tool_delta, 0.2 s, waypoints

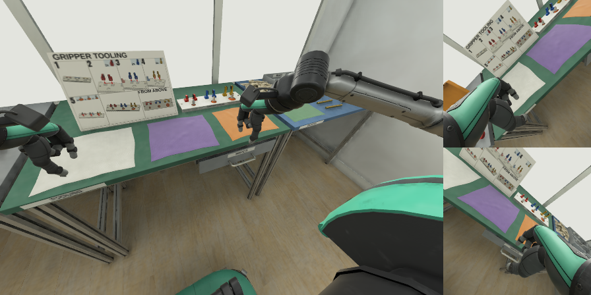R 94 271 344, 0 100 1, -43 0 90, 28, tips 15 18 126, 15 79 127, 6 43 85, -10 37 72, -21 39 61. L -340 290 223, 0 100 0, 24 0 -97, 23, tips 15 -20 125, 15 -73 125, 7 -43 74, -10 -40 66, -22 -39 60. Base. Head -26 35. Camera 1261, 5 69 72, 100 -7 0

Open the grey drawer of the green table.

R500500500500500500564t500471497i505524497m497555540r497551550l495536545 L500500500500500500499t500500500i500501500m500500500r500500500l500500500 B500500500
